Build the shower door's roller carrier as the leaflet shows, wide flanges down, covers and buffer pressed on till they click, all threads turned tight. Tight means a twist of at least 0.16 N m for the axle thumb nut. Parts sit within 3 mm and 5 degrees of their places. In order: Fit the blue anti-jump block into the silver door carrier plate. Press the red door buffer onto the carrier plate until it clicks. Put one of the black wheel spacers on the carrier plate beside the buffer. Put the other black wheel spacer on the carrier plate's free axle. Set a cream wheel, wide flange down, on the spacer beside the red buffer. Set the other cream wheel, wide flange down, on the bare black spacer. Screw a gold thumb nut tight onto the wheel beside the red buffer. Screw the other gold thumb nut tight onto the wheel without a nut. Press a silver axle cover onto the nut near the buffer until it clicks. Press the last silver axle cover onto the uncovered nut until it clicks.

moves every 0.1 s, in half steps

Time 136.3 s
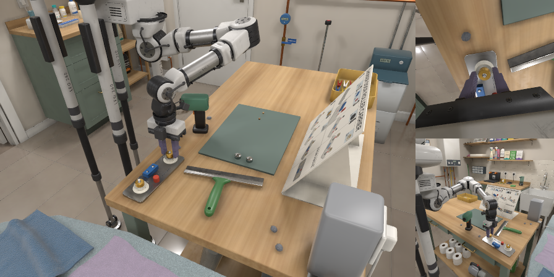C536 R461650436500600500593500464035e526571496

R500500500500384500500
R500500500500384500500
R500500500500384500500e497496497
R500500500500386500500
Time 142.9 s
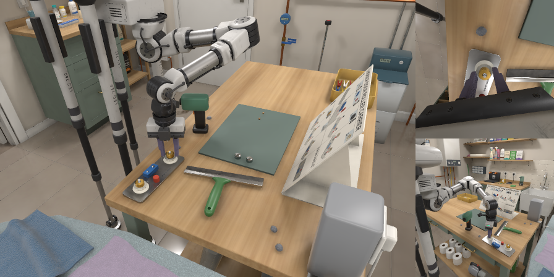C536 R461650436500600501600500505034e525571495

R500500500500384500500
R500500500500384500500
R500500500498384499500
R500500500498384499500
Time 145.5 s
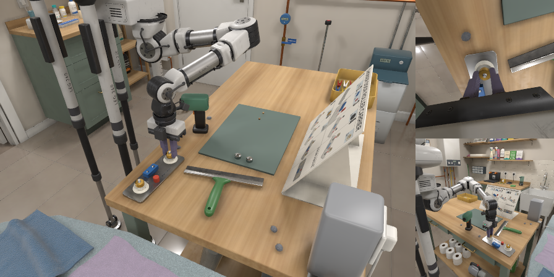C536 R461650436500600500584500445023e526571496

R500500500500616500500
R500500500500616500500
R500500500500616500500
R500500500500616500500
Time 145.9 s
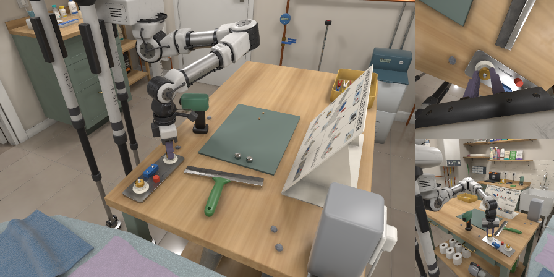C536 R461650436499600500515500401023e526573496

R500500500500616500500
R500500500500616500500
R500500500500616500500
R500500500498616499500
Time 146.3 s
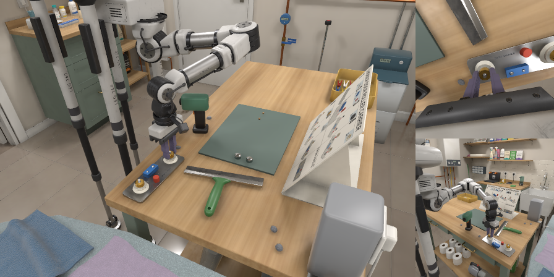C536 R461650436499600500437500422023e526574496

R500500500498616499500e503512503
R500500500500616500500
R500500500500616500500
R500500500500616500500
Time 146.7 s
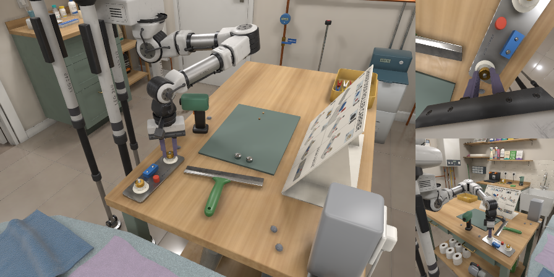C536 R461650436500600500400500495023e527576496

R500500500500616500500
R500500500500608500511
R500500500500570500500
hold
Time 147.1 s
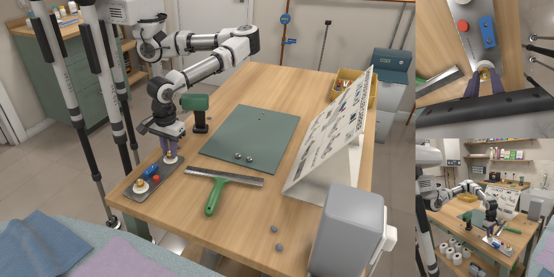C536 R461650436500600501416499554025e527577496

hold
R500500500500500500500
hold
R500500500500492500500
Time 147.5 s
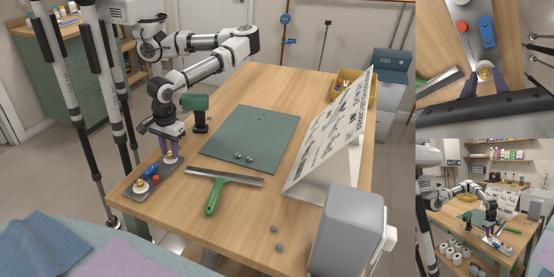C536 R461650436500600500416499554034e527577496

R500500500500454500500
R500500500500412500500
R500500500500388500500
R500500500500384500500
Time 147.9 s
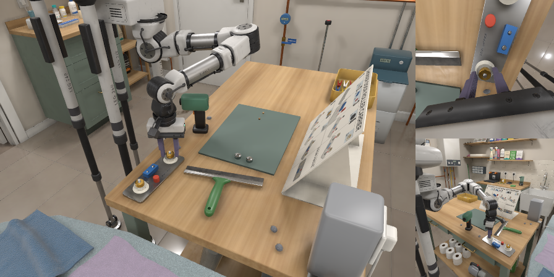C536 R461650436500600500400500494034e527576496

R500500500500384500500e502500501
R499500502500384500500
R500500500500384500500
R500500500500384500500
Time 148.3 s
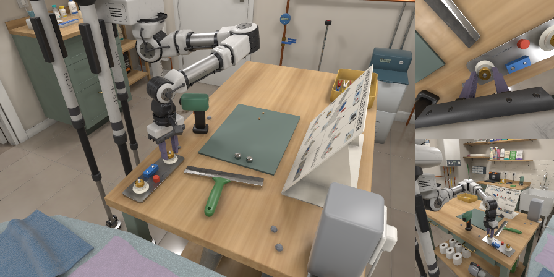C536 R461650436500600500437500422034e526575496

R500500500500384500500
R500500500500384500500
R500500500500384500500
R500500500500384500500
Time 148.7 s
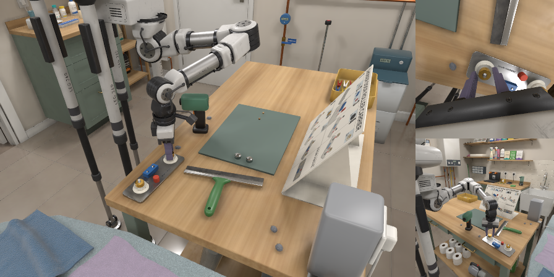C536 R461650436500600501516501401034e526574495

R500500500500384500500e500498500
R500500500500384500500
R500500500497384500500
R500500500498384499500
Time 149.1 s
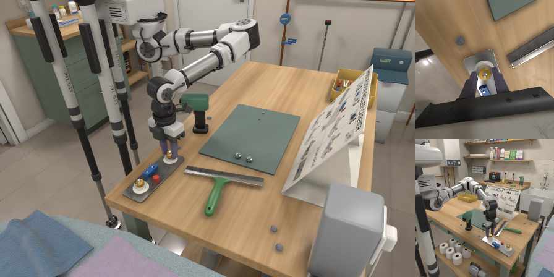C536 R461650436500600500584500446034e526573496

R500500500500386500500
R500500500500386500500
R500500500500384500500
R500500500500384500500
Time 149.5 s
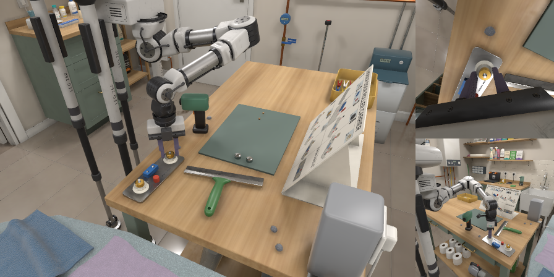C536 R461650436500600501597500526034e525570495

R500500500500384500500e498496499
R500500500500384500500
R500500500499384502500
R500500500500384500500
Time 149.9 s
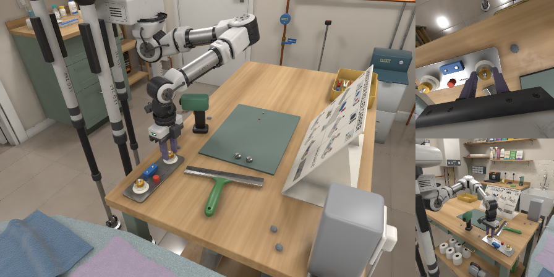C536 R461650436500600500545500589034e525569495

R500500500500384500500
R500500500500392500466
R500500500500430500500
R500500500500472500500
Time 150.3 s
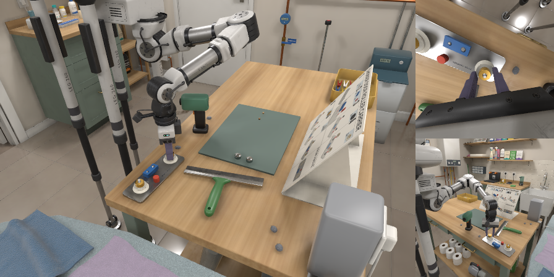C536 R461650436500600500485500599034e524566495

R500500500
hold
hold
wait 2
R500500500500546500500
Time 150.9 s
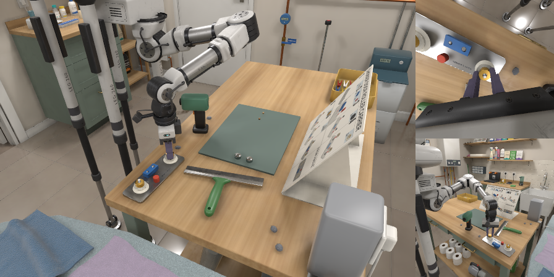C536 R461650436500600500484500599023e524566495

R500500500500592500500
R500500500500614500500
R500500500500616500500
R500500500500616500500
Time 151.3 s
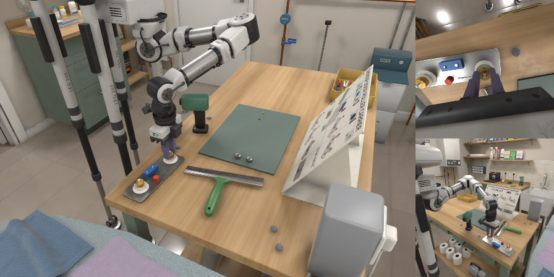C536 R461650436500600500555500584023e525568495

R500500500500616500500
R500500500500616500500
R500500500500616500500e503518500
R500500500500616500500
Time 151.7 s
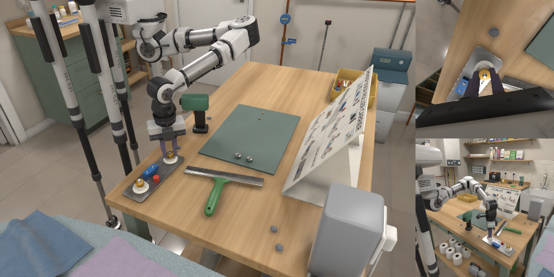C536 R461650436500600501599500516023e526571495

R500500500500616500500
R500500500500616500500
R500500500500616500500
R500500500500616500500
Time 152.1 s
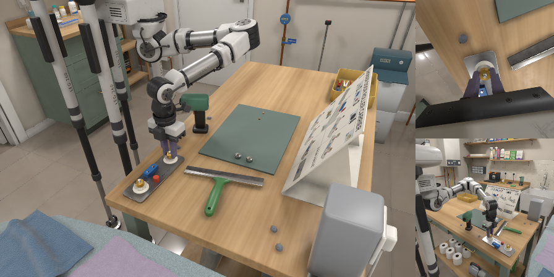C536 R461650436500600501578500437023e526573496

R500500500500616500500
R500500500500616500500
R500500500500616500500
R500500500500616500500
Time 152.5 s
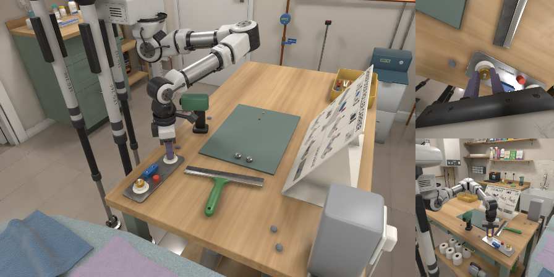C536 R461650436500600500505500400023e526574496

R500500500500616500500
R500500500500616500500
R500500500500616500500
R499500502500616500500
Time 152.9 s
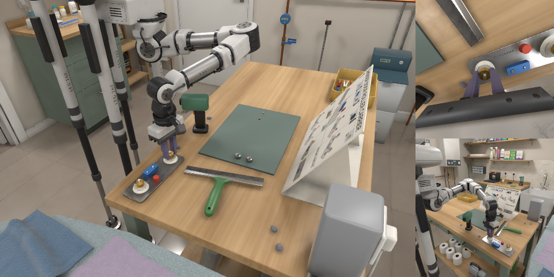C536 R461650436500600500429500429023e526575496

R499500502500616500500
R499500502500616500500
R500500500500616500500e503512503
R500500500500616500500
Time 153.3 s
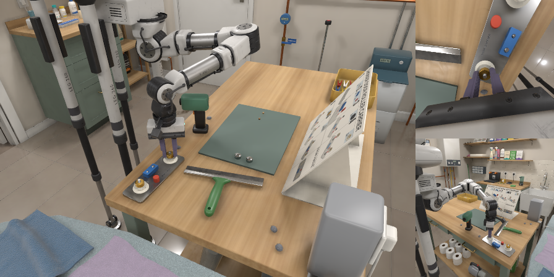C536 R461650436500600500400500505023e527577496

R500500500500610500511
R502500501500570500500
R502500501500528500500
hold
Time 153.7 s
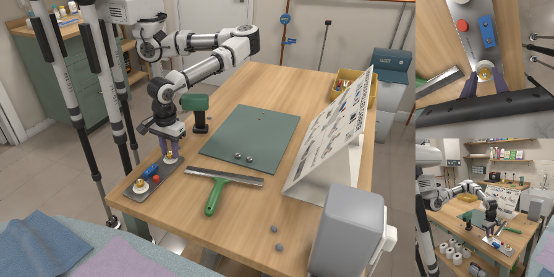C536 R461650436500600500416500554034e527577496

R500500500500492500500
R498500499500456500500
R500500500500418500500
R500500500500396500500
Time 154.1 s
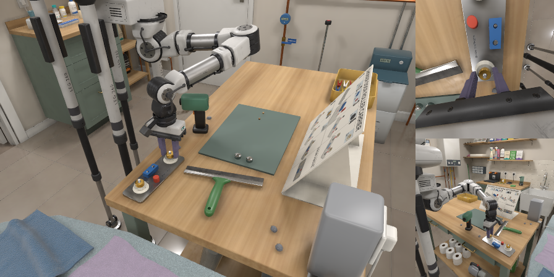C536 R461650436500600500404500528034e527577496

R500500500500392500500
R500500500500392500500
R500500500500392500500
R500500500500394500500
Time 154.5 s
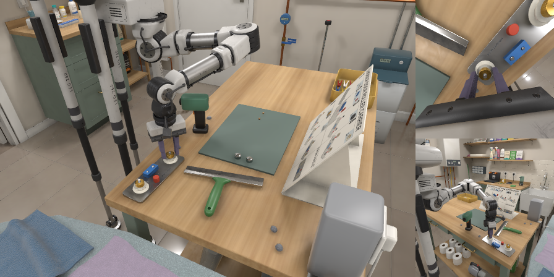C536 R461650436500600500412500452034e526575496

R500500500500394500500e502502501
R500500500500392500500
R500500500499392502500
R498500499499392502500
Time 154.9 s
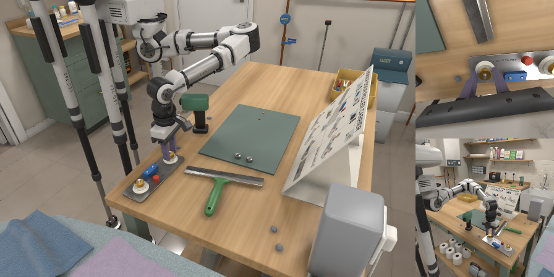C536 R461650436500600500471500404034e526575496

R499500502500392500500
R500500500500394500500
R500500500500394500500
R500500500500392500500
